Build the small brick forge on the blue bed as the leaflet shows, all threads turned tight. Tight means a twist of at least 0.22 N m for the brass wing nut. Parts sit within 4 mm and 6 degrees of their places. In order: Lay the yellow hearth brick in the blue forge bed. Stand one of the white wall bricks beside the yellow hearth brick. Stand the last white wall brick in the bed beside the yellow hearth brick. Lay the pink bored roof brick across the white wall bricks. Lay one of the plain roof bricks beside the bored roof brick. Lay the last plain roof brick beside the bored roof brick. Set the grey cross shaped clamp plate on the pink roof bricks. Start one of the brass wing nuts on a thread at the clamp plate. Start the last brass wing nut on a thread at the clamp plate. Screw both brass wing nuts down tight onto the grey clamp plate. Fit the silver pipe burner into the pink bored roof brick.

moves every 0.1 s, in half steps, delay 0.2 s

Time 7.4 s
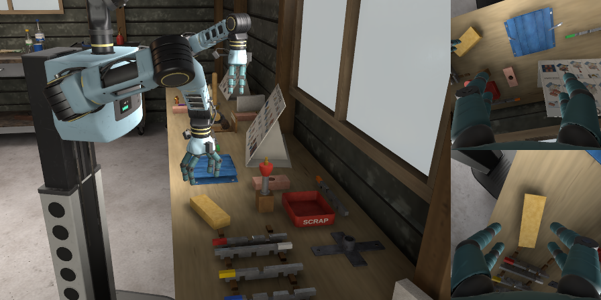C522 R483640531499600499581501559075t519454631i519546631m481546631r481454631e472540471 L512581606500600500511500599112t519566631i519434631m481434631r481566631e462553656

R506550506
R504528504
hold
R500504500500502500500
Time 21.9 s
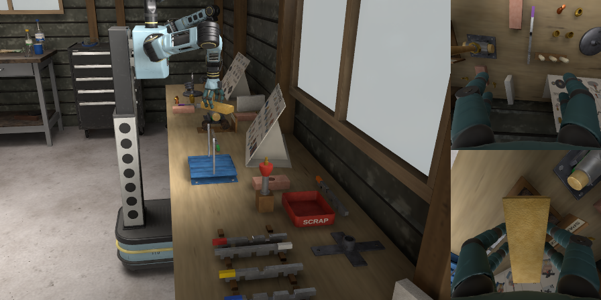C522 R487632732500600500564500577050t519468630i519534631m481534631r481468631e483542665 L484581849500600500478500598112t519566631i519434631m481434631r481566631e419553880

R498494496 L500502498t500499500i500501500m500501500r500499500
R500490480500496500500e488512474 L512516494t500488500i500512500m500512500r500488500
R505484454500490498500e471522446 L530536488
R519476422500482498500e447534411 L556566479500498500500t500489500i500511500m500511500r500489500
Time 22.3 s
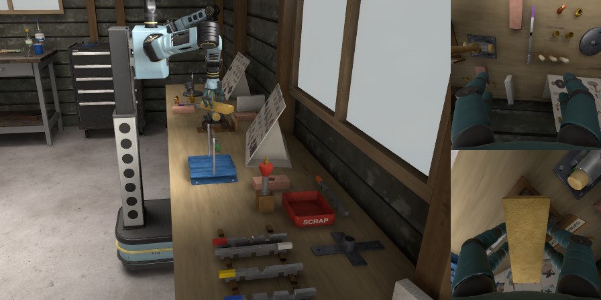C522 R487632732500600500564500577050t519468630i519534631m481534631r481468631e483542664 L484581849500600500478500598112t519565631i519435631m481435631r481565631e420553880

R530468394500478498500e420538389 L576590473t500489499i500510499m500510499r500489499
R534464369498474500500e398550384 L591608467500496498500t500489500i500511500m500511500r500489500
R530460354498472500500 L601618464t500488500i500511500m500511500r500489500
R518458346498472498500 L605624464500496498500t500488500i500512500m500512500r500488500
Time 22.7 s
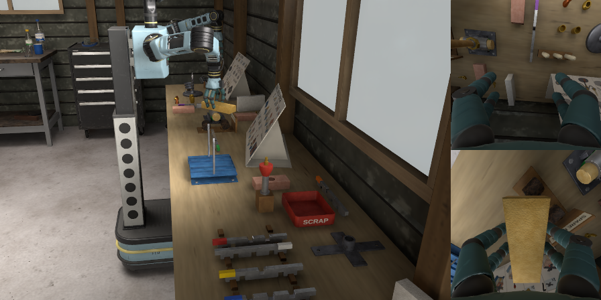C522 R491629720501600501556499583050t519468630i519534631m481534631r481468631e471548647 L493592846499600500477500597085t519550631i519449631m481449631r481551631e428555878

R506456342498472498500 L605628466t500490500i500511500m500511500r500488500
R492456342496472498500 L605628466502496496500t500495500i500505500m500505500r500495500
R478458344496472498500 L603626466502496496500t500497500i500505500m500505500r500495500
R462458347496472500500 L596616469t500497500i500505500m500505500r500495500
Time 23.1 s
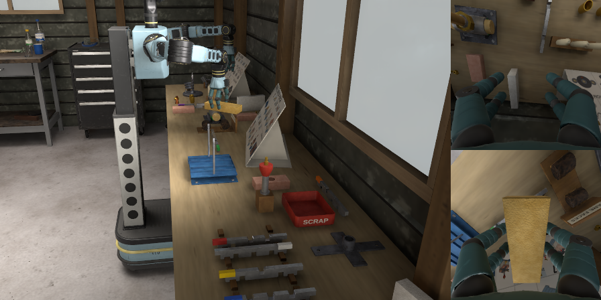C522 R494623695501600501542499591050t519468630i519534631m481534631r481468631e447558631 L511612840498600499475500597059t519536631i519461631m481461631r481538631e443561871

R450458351498472500500e350578492 L586604473t500487498i500519497m500519497r500481497e575538427
R442456353496470500500 L570584479500498496500t500495499i500507499m500507499r500493499
R440458355498468498500e378544518 L552564483t500502500i500499500m500499500r500502500
R452464353496468500500e402508516 L534540489
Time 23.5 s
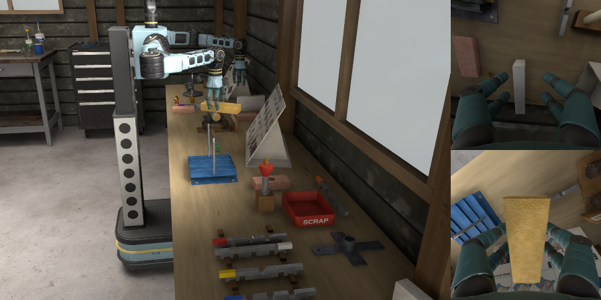C522 R488615667501600501525499597050t519468630i519534631m481534631r481468631e422571628 L528632835498600500473500596038t519527630i519474630m481474630r481526630e456568859

R466472347496468500500e426478511 L518524496
R480484342496468500500e450470507
R486504342496468498500e470476504 L502504502
R490534350498470498500e480492504 Li500499500m500499500
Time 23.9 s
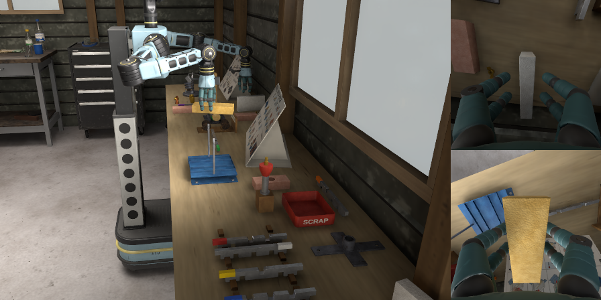C522 R482611643501600501507499600050t519468630i519534631m481534631r481468631e407571631 L533638833499600500473500596051t519534631i519467631m481467631r481533631e460570854

R490564364498472498500
R490596392498478498500
R491618422496484498500
R493624452e510506498
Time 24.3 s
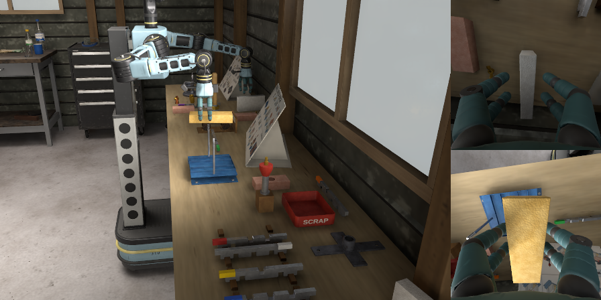C522 R481618622501600502493498600050t519468630i519534631m481534631r481468631e405569631 L533638833500600500473500596051t519534631i519466631m481467631r481534631e460570854

R496614476e512510498
R498592492
R498570500498498498500
R498544502
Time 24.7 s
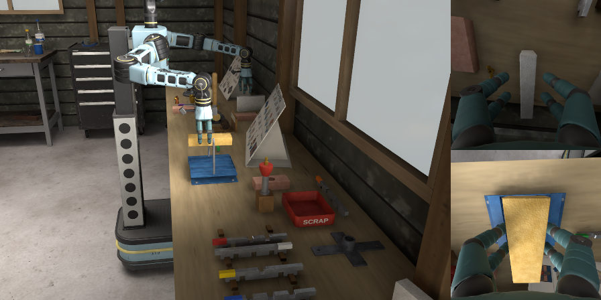C522 R480639613501600501488499599050t519468630i519534631m481534631r481468631e406570631 L533638833500600500473500596051t519534631i519466631m481466631r481534631e460570854

R498522502
hold
Rt500530490
hold
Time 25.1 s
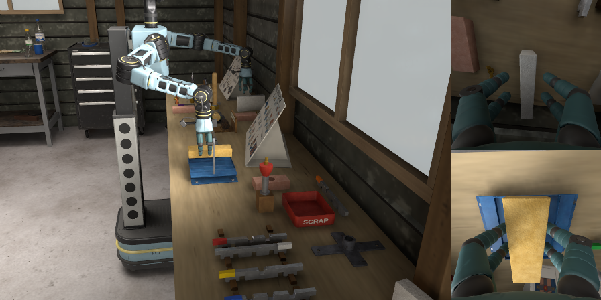C522 R480647613501600500487500599050t519468630i519534631m481534631r481468631e408570630 L533638833500600500473500596051t519534631i519466631m481466631r481534631e460570854

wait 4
R498492506 L496500506
hold
hold
hold
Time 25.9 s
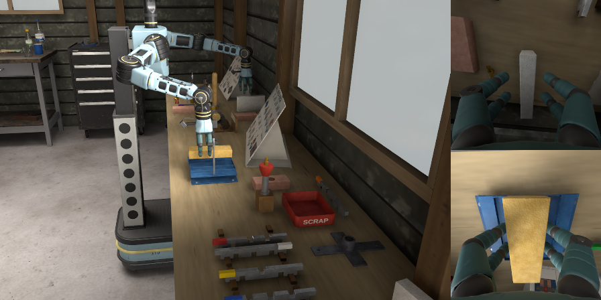C522 R481647614501600500487500599050t519468630i519534631m481534631r481468631e408570630 L533638834500600500473500596051t519534631i519466631m481466631r481534631e460570855

hold
R502510506502498498500
R504528508
R506540508
R502544504500498498500e522506496
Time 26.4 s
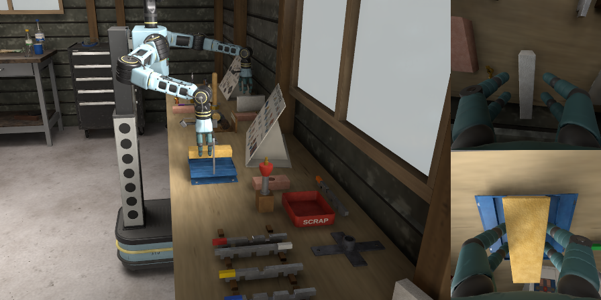C522 R481649614501600501486499599050t519468630i519534631m481534631r481468631e409570630 L533638834500600500473500596051t519534631i519466631m481466631r481534631e460570855

R500536502e516508498
R498528502
R498514504
R496506504
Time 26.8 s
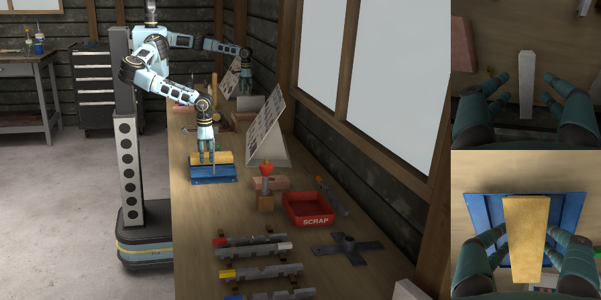C522 R482656614502600501485499599050t519468630i519534631m481534631r481468631e411571630 L533638834500600500473500596051t519534631i519466631m481466631r481534631e460570855

hold
hold
hold
R496498504t500516497i500473493m500473493r500527492 L494520504
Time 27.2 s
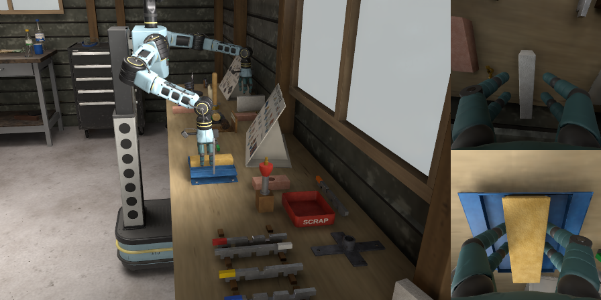C522 R482657614502600501485500599050t519468630i519534631m481534631r481468631e412571630 L533638834500600500473500596051t519534631i519466631m481466631r481534631e460570855

Rt500499500i500500501m500499500r500499500 L492542506
R496496504t500498500i500502500m500502500r500498500 L490560506
Rt500496500i500504500m500504500r500496500 L494562504
R498496502t500494500i500507500m500507500r500494500 L496548500
R498490502t500493500m500507500r500494500 L498530500
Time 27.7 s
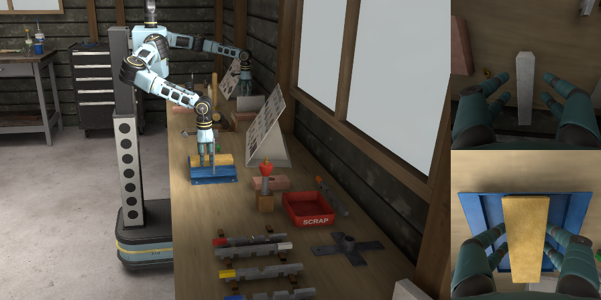C522 R482657615502600501485500599055t519465631i519536631m481535631r481464631e412571630 L532644835500600500473500596051t519534631i519466631m481466631r481534631e460574854

R498472500t500495500i500504500m500504500
R496448500t500498501i500501500r500498500
R498416502 L498500502
R500388504500502502500t500501500e478494504
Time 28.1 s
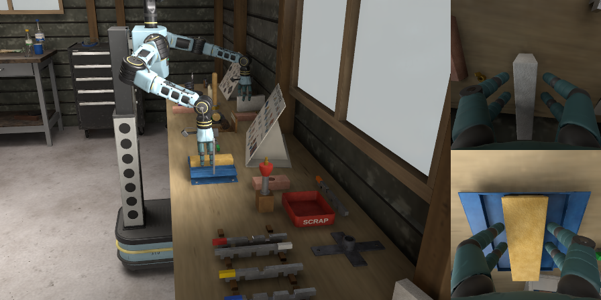C522 R482655615502600501485500599067t519458631i519541631m481541631r481459631e410571630 L532650834500600500473500596051t519534631i519466631m481466631r481534631e460575853

R506364510500508502500e482498504
R514352520500516502500t500504500i500495500m500495500r500505500
R529350536500528500500t500505500
R545358553500542502500t500505500m500495500r500505500
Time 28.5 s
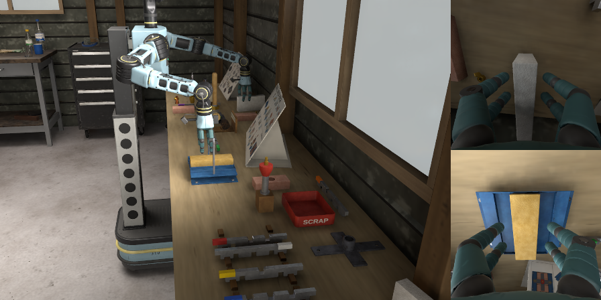C522 R483634616502600501489500599065t519459631i519541631m481541631r481459631e407570631 L532650834500600500473500596051t519534631i519466631m481466631r481534631e460575853

R563380575502560502500t500501500i500500499m500499500r500501500
R579406593502576502500t500509499i500486498m500486498r500514498e586478483
R594438609502588502500t500503500i500497500m500497500r500503500e602476486
R602464616500594502500t500512498i500483497m500483497r500517497e618472492
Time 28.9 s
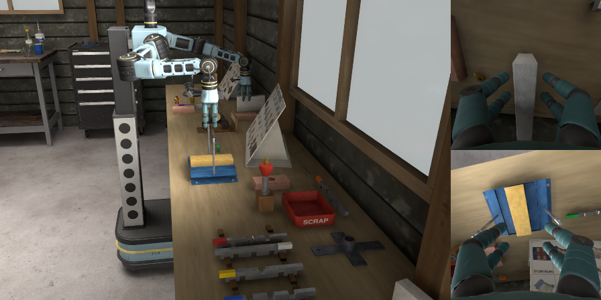C522 R490616624502600500512500599057t519463631i519537631m481537631r481463631e415567628 L532650834500600500473500596051t519534631i519466631m481466631r481534631e460576853

R604484620500598502500t500498501i500503501m500504501r500496501
R602496618500598500500m500504501 L496500502
R592500609502590500500t500494501i500508501r500492501
R580500597502578500500
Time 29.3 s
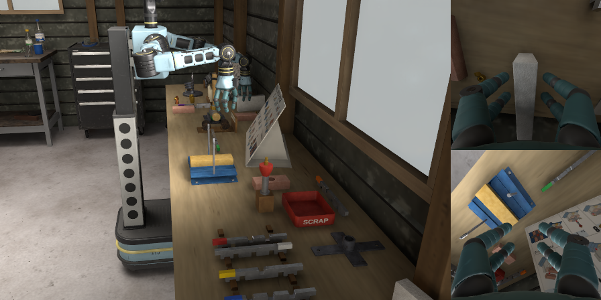C522 R508610644500600499566501575045t519469631i519530631m481530631r481470631e434562628 L532650834500600500473500596051t519534631i519466631m481466631r481534631e460576853

R563500577502562498500
R549502559502548498500
R531500540502532498500
R516500522
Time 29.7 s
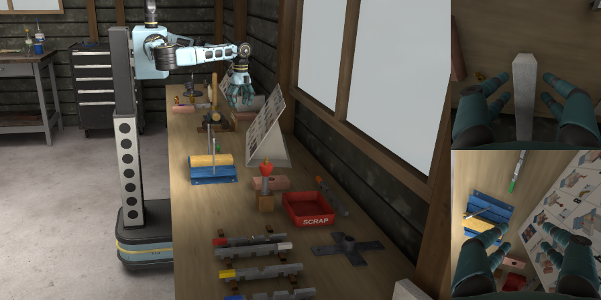C522 R520610658499600499589501545052t519466631i519534631m481533631r481466631e448558632 L532650835500600500473500596051t519534631i519466631m481466631r481534631e460576853

hold
R500498504
R498498502
hold
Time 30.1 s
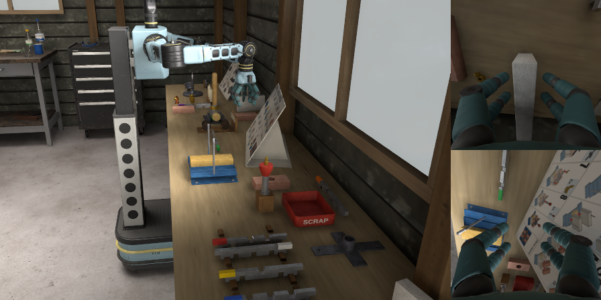C522 R523610661500600500593500538052t519466631i519534631m481533631r481466631e451557633 L532650835500600500473500596051t519534631i519466631m481466631r481534631e460576853

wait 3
R496500500
hold
hold
Lt500495500i500505500m500505500r500495500
R498498500
Lt500495500i500505500m500505500r500495500
Lt500495500i500505500m500505500r500495500
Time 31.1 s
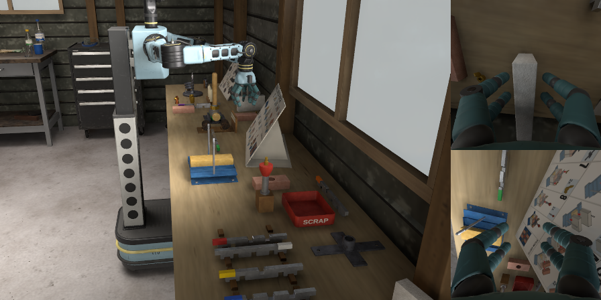C522 R523610660500600500593500538052t519466631i519534631m481533631r481466631e451557633 L532650835500600500473500596044t519530631i519470631m481470631r481530631e460576853

Lt500495500i500505500m500505500r500495500
Lt500495500i500505500m500505500r500495500
Lt500495500i500505500m500505500r500495500
Lt500495500i500505500m500505500r500495500
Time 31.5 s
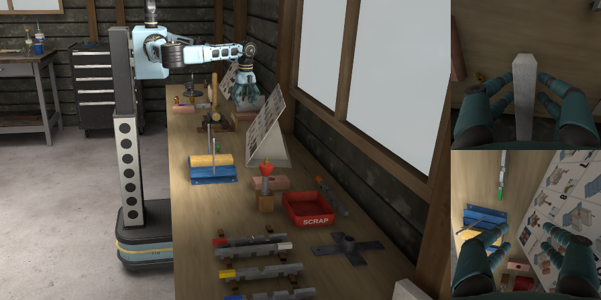C522 R523610660500600500593500538052t519466631i519534631m481533631r481466631e451557633 L532650834500600500473500596034t519524631i519475631m481475631r481525631e460576853

Lt500495500i500505500m500501500r500495500
Lt500501500i500500499m500499500r500495500
Lt500499500i500502500m500502500r500499500
Lt500488496i500520493m500521493r500482494
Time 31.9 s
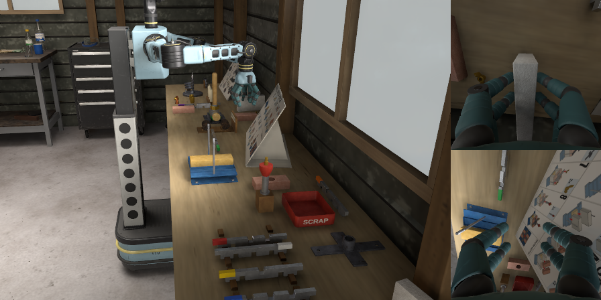C522 R523610660500600500593500538052t519466631i519534631m481533631r481466631e451557633 L532650834500600500473500596029t519522631i519476632m481475631r481522631e460576853

Lt500475489i500537482m500537482r500466482
Lt500468483i500546470m500546470r500456470
L498488502i500545471m500545471
L498470500t500470484
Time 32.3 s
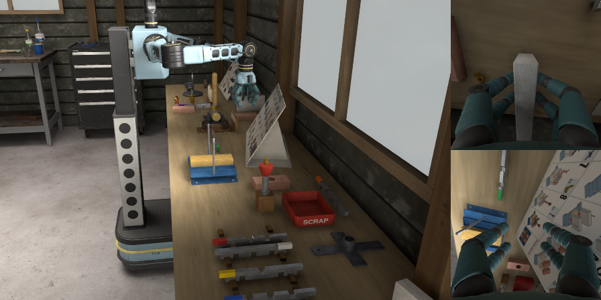C522 R523610660500600500593500538052t519466631i519534631m481533631r481466631e451557633 L532650835500600500473500596025t519519630i519478631m481478631r481519631e460576853

L496442500e496470512
L490410500
L476380504
L458358509
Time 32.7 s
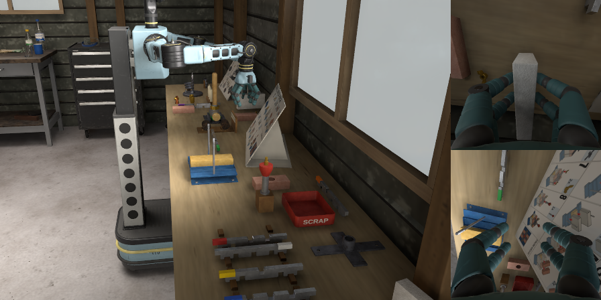C522 R523610661500600500593500538052t519466631i519534631m481533631r481466631e451557633 L532643835500600500473500596025t519519630i519478631m481478631r481519631e459572855

L438346513502498500500
L422346517e441440561
L410348519500496500500e437446557
L404352521500496500500e431450553
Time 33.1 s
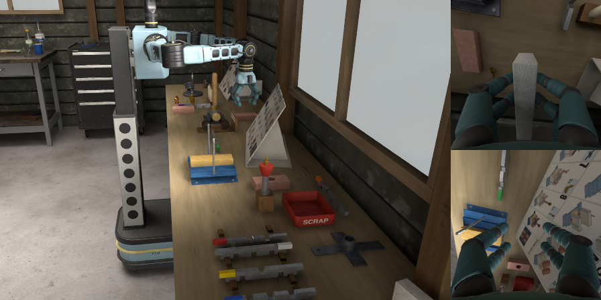C522 R523610660500600500593500538052t519466631i519534631m481533631r481466631e451557633 L522617836500600500472500596025t519519630i519478631m481478631r481519631e452563864

L402354522500496500500e433456545
L402354522500496500500e437458537
L406362519e442460529
L414370517500496502500e452464521
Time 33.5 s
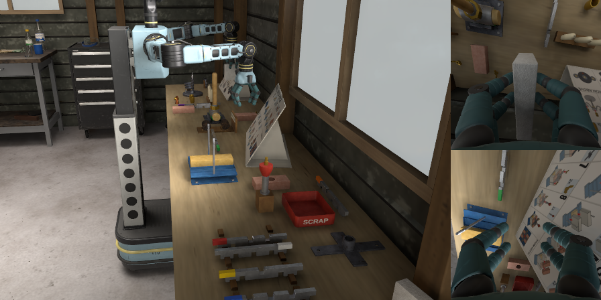C522 R523610661500600500593500538052t519466631i519534631m481533631r481466631e451557633 L509597839501600500470500595025t519519630i519478631m481478631r481519631e440555872

L426390515e462472515
L440410511e474478508
L456436509e480484506
L472460504
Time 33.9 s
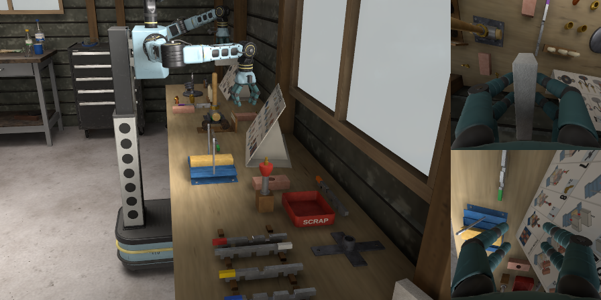C522 R523610661500600500593500538052t519466631i519534631m481533631r481466631e451557633 L496577842500600500468500595025t519519630i519478631m481478631r481519631e433550875

L484478502
L492488500
hold
hold
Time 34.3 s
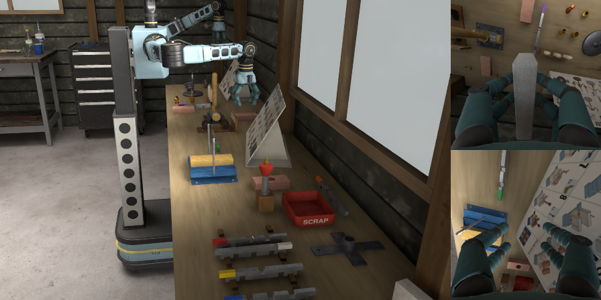C522 R523610661500600500593500538052t519466631i519534631m481533631r481466631e451557633 L493573842499600500468500595025t519519630i519478631m481478631r481519631e432549876

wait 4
L498496498
hold
hold
L498498500500500496500
L496498500
hold
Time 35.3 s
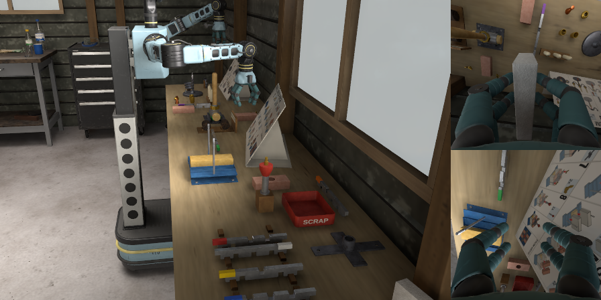C522 R523610661500600500593500538052t519466631i519534631m481533631r481466631e451557633 L493573842500600500468500595025t519519630i519478631m481478631r481519631e432549876

L496496500
B497496500
B492489500
B485481500
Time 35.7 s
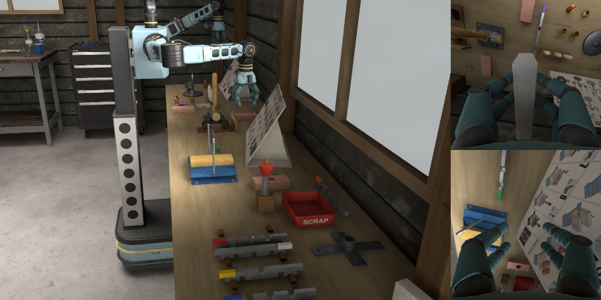C522 R522610660500600500593500538052t519466631i519534631m481533631r481466631e451557632 L493574842500600500468500595025t519519630i519478631m481478631r481519631e431549875

B479474500
B473466500
Lt500471485i500545470r500458471 B468460500
B464454500
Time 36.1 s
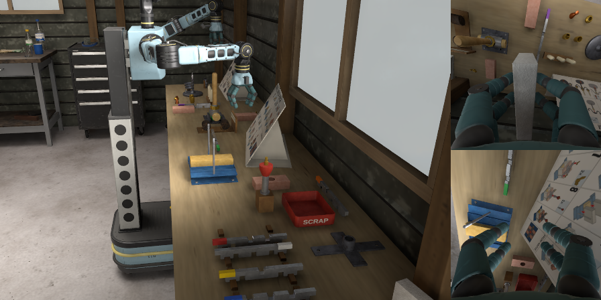C522 R516610649500600500593500538052t519466631i519534631m481533631r481466631e444557621 L487573831500600500468500595025t519519630i519478631m481478631r481519631e425549864

B461450499
B458447499
B456445500
B455443500
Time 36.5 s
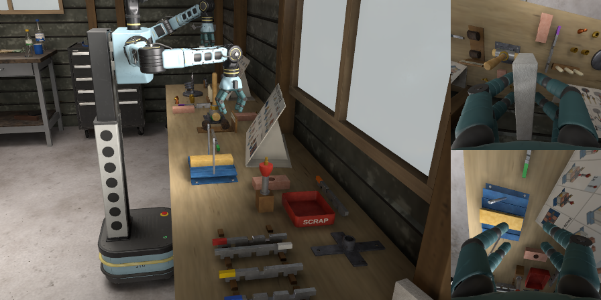C522 R503610627500600500593500538052t519466631i519534631m481533631r481466631e432557598 L475573808500600500468500595025t519519630i519478631m481478631r481519631e412549842

B456443500
B457444500
B458447500
B460450500
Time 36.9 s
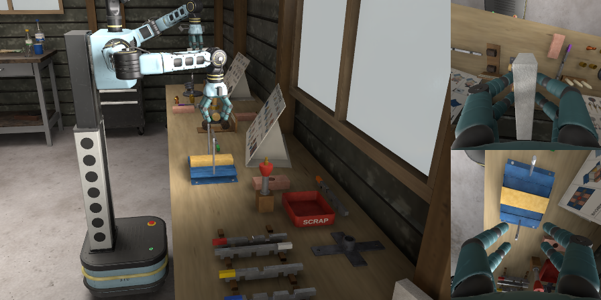C522 R487610597500600500593500538052t519466631i519534631m481533631r481466631e417557573 L458573779501600500468500595025t519519630i519478631m481478631r481519631e398549816

B464455499
B469460500
B474467500
B479473500
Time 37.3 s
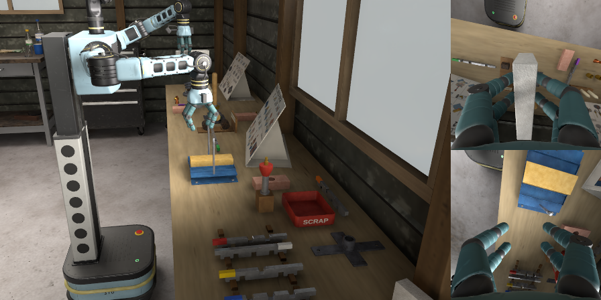C522 R475610576500600501593500538052t519466631i519534631m481533631r481466631e405557551 L446573758501600500468500595025t519519630i519478631m481478631r481519631e386549794

B485481500
B491489500
B497496500
B502496500
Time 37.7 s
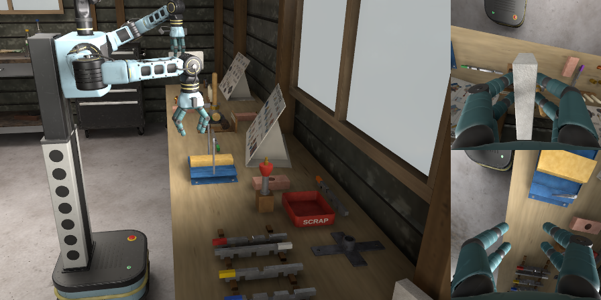C522 R471611569500600501593500538052t519466631i519534631m481533631r481466631e400557542 L442573750500600500468500595025t519519630i519478631m481478631r481519631e381549785

B505492500
B506486500
B508480500
B511475500
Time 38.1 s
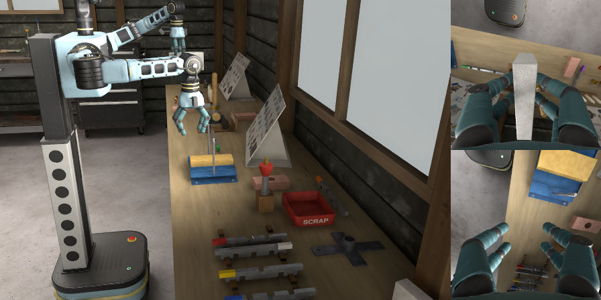C522 R473610568500600500593500538052t519466631i519534631m481533631r481466631e402557539 L444574750500600500468501595025t519519630i519478631m481478631r481519631e382549782

B513470499
B515466499
B517461500
B520457500
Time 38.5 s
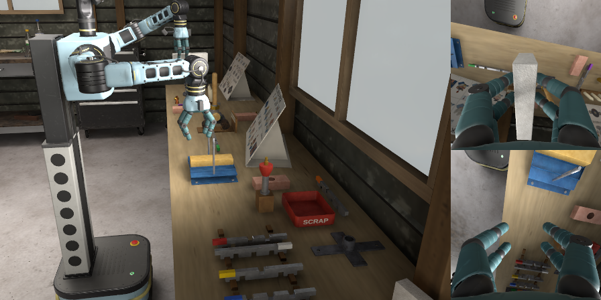C522 R480610556500600500593500538052t519466631i519534631m481533631r481466631e408557528 L451573738501600500469500595025t519519630i519478631m481478631r481519631e389549771

B521452500
B523448499
B524445500
B526442500
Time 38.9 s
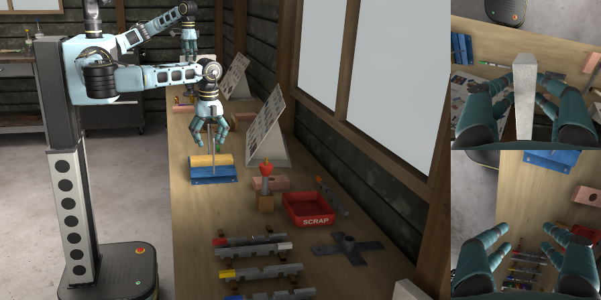C522 R491610538500600500593500538052t519466631i519534631m481533631r481466631e420557510 L463573720500600500469500595025t519519630i519478631m481478631r481519631e401549753

B527439500
B528436499
B529434499
B530432499
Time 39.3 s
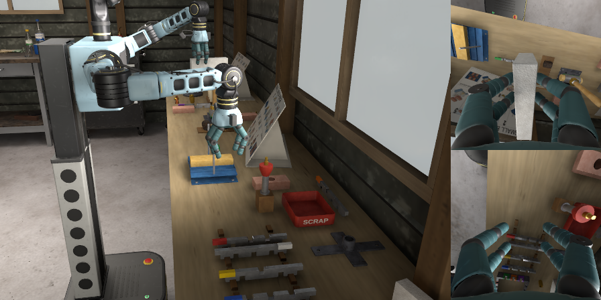C522 R508610512500600500593500537052t519466631i519534631m481533631r481466631e434557487 L480573693500600500469500595025t519519630i519478631m481478631r481519631e416549730

B531430500
B531429500
B532429500
Lt500472486i500545469m500545470 B532429499
